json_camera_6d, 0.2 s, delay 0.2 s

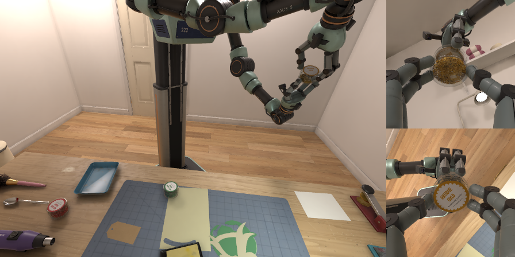R 365 -182 558, 16 52 84, 49 70 -52, 46, tips 0 -32 145, 12 33 146, -12 30 146. L 373 -164 590, -11 -44 -89, -92 38 -8, 42, tips 0 29 145, 12 -29 146, -12 -30 146. Camera 542, 4 -86 -51
{"right": {"position": [0.365, -0.182, 0.558], "rotation": [0.857, -0.496, 0.141, 0.490, 0.698, -0.522], "gripper": 0.046, "thumb": [0.000, -0.032, 0.145], "index": [0.012, 0.033, 0.146], "middle": [-0.012, 0.030, 0.146]}, "left": {"position": [0.373, -0.164, 0.590], "rotation": [-0.371, -0.813, 0.449, -0.922, 0.379, -0.075], "gripper": 0.042, "thumb": [0.000, 0.029, 0.145], "index": [0.012, -0.029, 0.146], "middle": [-0.012, -0.030, 0.146]}}

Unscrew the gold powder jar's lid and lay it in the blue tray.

{"right": {"position": [0.368, -0.181, 0.555], "rotation": [0.156, -0.854, 0.496, 0.974, 0.048, -0.223], "gripper": 0.031, "thumb": [0.000, -0.001, 0.134], "index": [0.012, 0.005, 0.138], "middle": [-0.012, 0.006, 0.138]}, "left": {"position": [0.371, -0.164, 0.590], "rotation": [-0.371, -0.812, 0.451, -0.921, 0.383, -0.069], "gripper": 0.027, "thumb": [0.000, -0.003, 0.132], "index": [0.012, -0.004, 0.139], "middle": [-0.012, -0.004, 0.139]}}
